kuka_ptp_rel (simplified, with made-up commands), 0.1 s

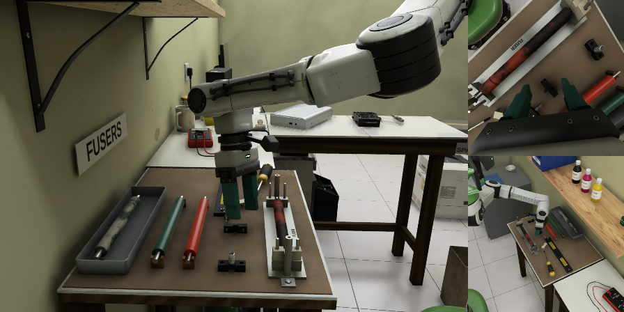R joints -65 72 106 93 -64 -89 -6, 731 149 52, -12 20 -97, 48 87 12, 60. Torso joints 423. Base. Camera 698 876 398, 7 -95 -31, -100 -7 0

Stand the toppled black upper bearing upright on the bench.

PTP_REL {A1 2.03, A2 1.29, A3 1.49, A4 -0.26, A5 0.12, A6 -0.24, A7 3.59}
